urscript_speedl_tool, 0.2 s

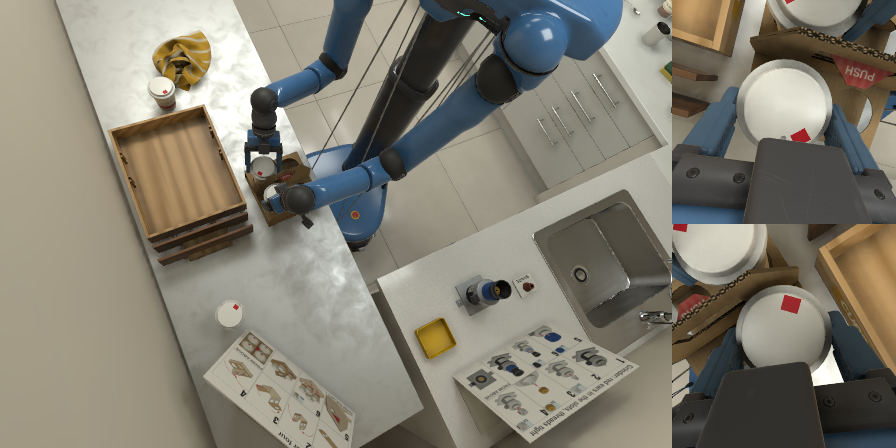R -10 1144 522, 3 86 -51, -100 0 -6, 83. L 41 1142 422, -22 91 34, 84 0 54, 84. Base. Camera 2145, 18 94 29, 98 -19 0

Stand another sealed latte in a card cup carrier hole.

speedl(in_tool([-0.039, -0.002, 0.077, 0.00, 0.00, 0.00]), a=5) # right
rq_move(40) # right
speedl(in_tool([-0.028, 0.000, 0.083, 0.00, 0.00, 0.00]), a=5) # left
rq_move(41) # left
set_base([0.000, 0.000, 0.00])
